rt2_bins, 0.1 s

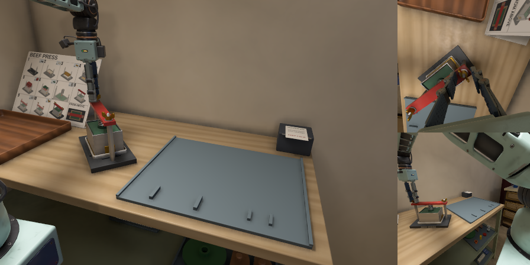R 635 141 181, 0 0 -100, 95 32 0, 38. Base. Camera -173 -371 440, 90 15 -40, 18 -98 5

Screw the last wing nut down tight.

0 128 128 135 128 128 128 185 128 128 128
